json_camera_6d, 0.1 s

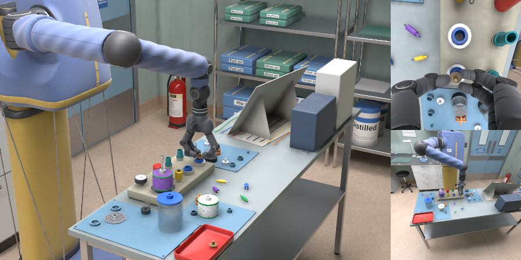R 18 101 2418, 0 93 38, -87 -19 46, 16, tips 0 -22 159, 15 17 161, -15 16 160. Base. Camera 1052, 0 -92 -38
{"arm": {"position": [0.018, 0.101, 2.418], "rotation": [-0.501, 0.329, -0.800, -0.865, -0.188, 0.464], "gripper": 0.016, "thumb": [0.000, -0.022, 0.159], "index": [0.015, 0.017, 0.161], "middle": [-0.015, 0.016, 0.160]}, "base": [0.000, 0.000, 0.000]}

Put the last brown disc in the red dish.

{"arm": {"position": [0.017, 0.099, 2.418], "rotation": [-0.501, 0.329, -0.801, -0.865, -0.189, 0.464], "gripper": 0.001, "thumb": [0.000, -0.018, 0.157], "index": [0.015, 0.013, 0.159], "middle": [-0.015, 0.014, 0.159]}, "base": [0.000, 0.000, 0.000]}
